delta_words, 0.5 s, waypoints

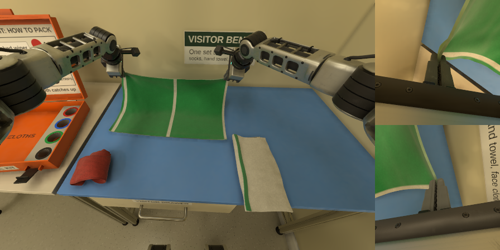R 170 340 588, -12 82 57, 13 -55 82, 2. L -290 339 612, -15 83 54, 5 56 -83, 3. Base. Head 0 48. Camera 1293, 0 74 67, 100 0 0

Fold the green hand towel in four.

R left 17 down 14 near 99 tipaway 0 open 3 L left 20 down 14 near 68 tipaway 0 close 2 B500500500
